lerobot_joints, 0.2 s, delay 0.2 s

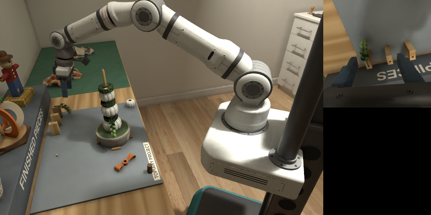R joints -7 55 58 4 59 -25, 789 105 170, 13 8 -99, -50 87 0, 67. Torso joints 489. Base. Camera 41 760 668, 35 -76 -55, -91 -41 -2
{"j1.pos": -7.1, "j2.pos": 54.8, "j3.pos": 57.9, "j4.pos": 4.1, "j5.pos": 59.3, "j6.pos": -24.5, "grip.pos": 61, "t1.pos": 489.2, "forward.pos": 0.0, "left.pos": 0.0, "turn_left.pos": 0.0}

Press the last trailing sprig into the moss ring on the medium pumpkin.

{"j1.pos": -3.8, "j2.pos": 62.9, "j3.pos": 51.9, "j4.pos": 15.5, "j5.pos": 48.9, "j6.pos": -43.5, "grip.pos": 61, "t1.pos": 489.3, "forward.pos": 0.0, "left.pos": 0.0, "turn_left.pos": 0.0}
